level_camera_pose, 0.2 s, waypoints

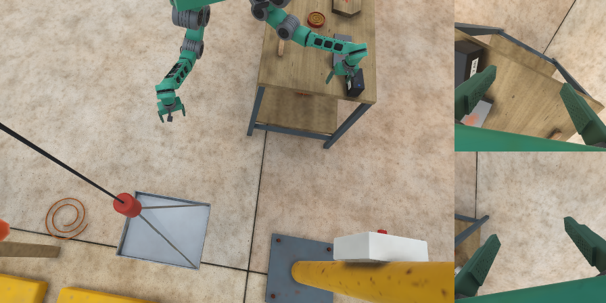R -233 1347 703, 0 100 0, -94 0 -35, 104. L 667 1340 940, -1 100 0, -100 -1 -8, 104. Base. Camera 2396, 3 93 36, 100 -4 0
R442837426500600500406500465104 L667835485499600500400499492104 B500500500

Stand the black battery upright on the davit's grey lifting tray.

L678836492500600500400500495104
